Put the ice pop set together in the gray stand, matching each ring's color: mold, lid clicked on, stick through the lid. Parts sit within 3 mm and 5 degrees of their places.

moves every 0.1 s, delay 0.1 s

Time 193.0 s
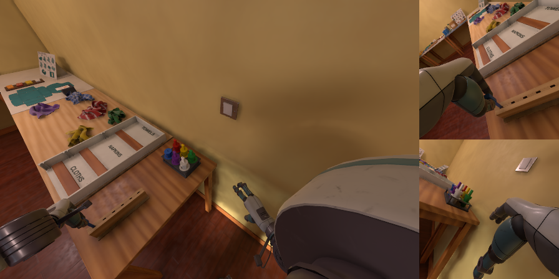C544 R536666316479582553470443576119t521486652i530630654m506630654e597609165 L376642291498600502581502441000t521456653i524430655m509446583e341561178

L512469526499510500500
L519488540499516500500
L522498547500519500500m500498498e498503539
L523499547501519500500e500502539
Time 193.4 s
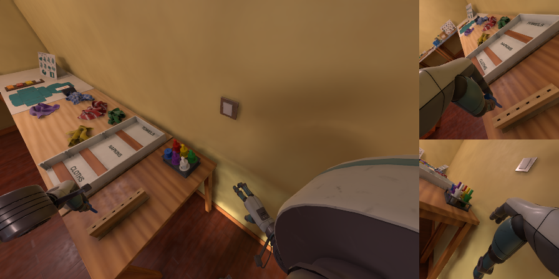C544 R537666316479582553470443576119t521486652i530630654m506630654e596609165 L382631304498600501569502428000t521456653i525430655m509446580e340557185

L523499546501519500500e501502538
L523499546500519499500e502502538
L523499546500519499500e503502539
L523499547501519500500e504501538
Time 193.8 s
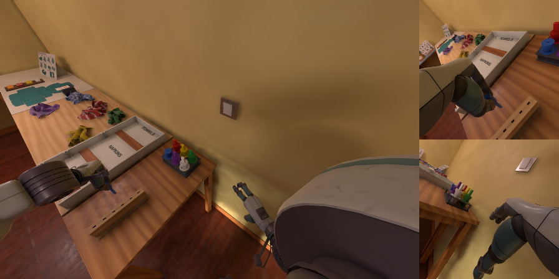C544 R536666317479582553470443576119t521486652i530630654m506630654e596610165 L391631324499600501546501411000t521456653i525430655m509444578e340558203

L522501547501519500500e506500539
L522499547501519499500e507498539
L523500546501519499500e509498539
L523499546501519499500e510498540
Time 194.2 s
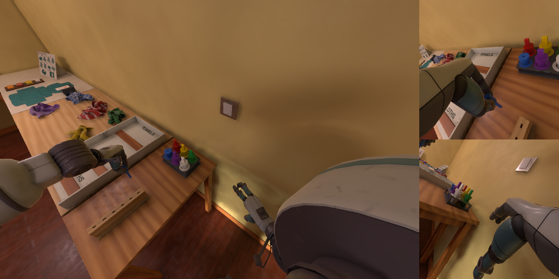C544 R536666316479582553470443576119t521486652i530630654m506630654e596609165 L401631344499600501520501402000t521456653i525430655m509444578e343558220

L522498547501519499500e512496541
L522501547501519499500e514497542
L522499547501519500500e517496542
L523499546501519500500e520496543
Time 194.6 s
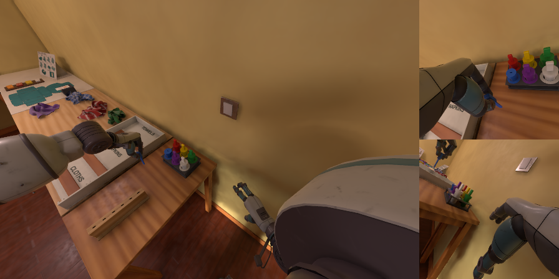C544 R536666316479582553470443576119t521486652i530630654m506630654e596609165 L411630364500600501491501400000t521456653i525430655m509444578e348556238

L523499547501519499500e522497543
L522501546501518499500e525501543
L520506543501517500500e526507539
L518509538501515500500e526511534
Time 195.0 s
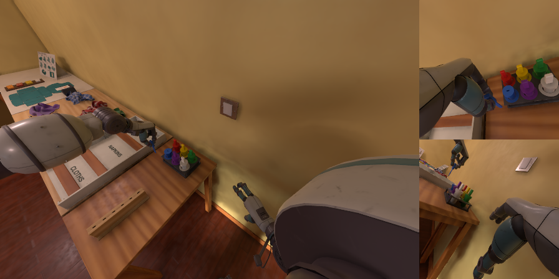C544 R536666316479582553470443576119t521486652i530630654m506630654e596610165 L421630384501600501464501407000t521456653i525430655m509444578e357555258

L514511528501511500500e521512526
L509508518501507500500t503488497
L503504508
L501502502501501500500
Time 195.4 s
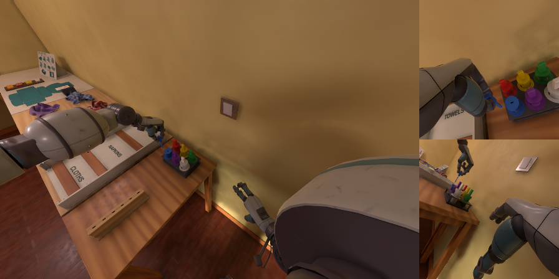C544 R536666316479582553470443576119t521486652i530630654m506630654e596609165 L426634395501600501451502413000t521457653i525430655m509444578e367559269

hold
hold
L509500495499501500500
L518500490
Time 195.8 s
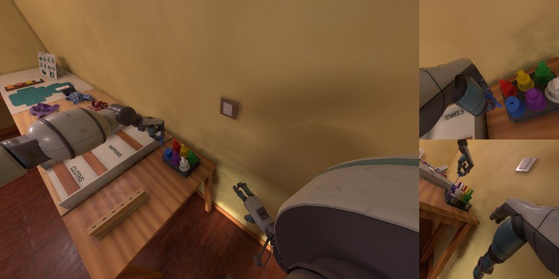C544 R536666316479582553470443576119t521486652i530630654m506630654e596609165 L426634395501600502450502413000t522457653i525430655m509444578e367560270

L519502490
L513504492
L506506496
L502506499
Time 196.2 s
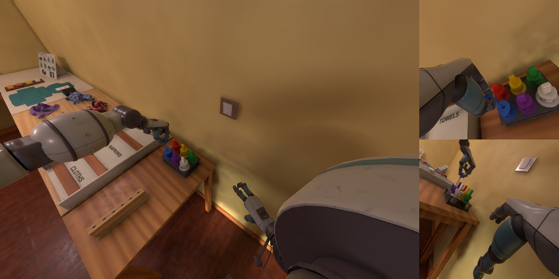C544 R536666316479582553470443576119t521486652i530630654m506630654e596609165 L433635391501600501449501414000t522457653i525430655m509444578e367560270

L500508500
L500509500e502501501
hold
hold
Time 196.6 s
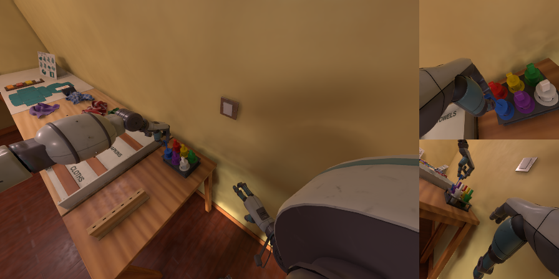C544 R536666316479582553470443576119t521486652i530630654m506630654e596610165 L433639391501600501449501414000t522457653i525430655m509444578e368561270

hold
L500501500
L500501500
L500509500
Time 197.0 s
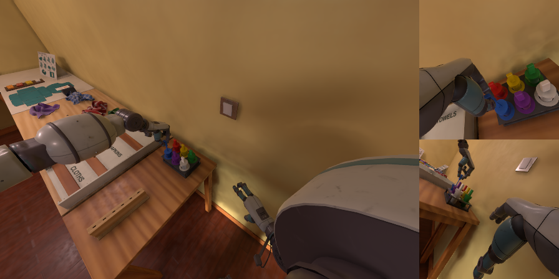C544 R536667316479582553470443576119t521486652i530630654m506630654e596610165 L433639391501600501449501414000t522457653i525430655m509444578e368561270

L500517500
L500523500
L500522500
L500517500
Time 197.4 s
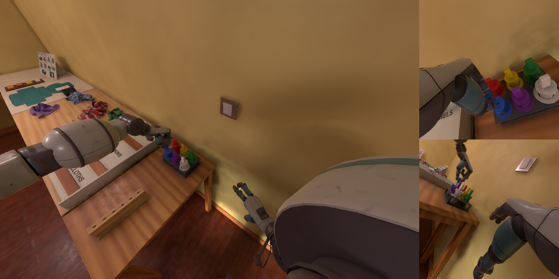C544 R536667316479582553470443576119t521486652i530630654m506630654e596610165 L433646391501600501450501414000t522457653i525430655m509444578e369565271

L500511500t501490497i501509497
L500507499t500497499i500503499
L500504499t500501500i500499500
hold
